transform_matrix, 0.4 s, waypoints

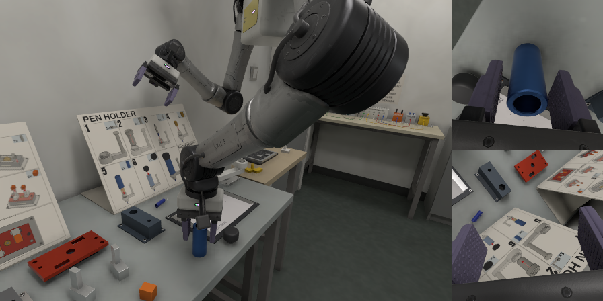R 363 34 341, 21 74 -64, 80 24 55, 94. L 225 319 57, 0 0 -100, 99 -17 0, 49. Base. Camera 243 810 418, -13 -94 -31, -99 11 6
right matrix: -0.564 0.798 0.213 0.363 0.625 0.243 0.742 0.034 0.540 0.551 -0.636 0.341; gripper: 0.094
left matrix: 0.172 0.985 0.001 0.225 0.985 -0.172 0.000 0.319 0.000 0.001 -1.000 0.057; gripper: 0.049
base: 0.000 0.000 0.000

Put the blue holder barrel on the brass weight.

left matrix: 0.175 0.985 0.001 0.225 0.985 -0.175 0.001 0.319 0.001 0.001 -1.000 0.057; gripper: 0.000
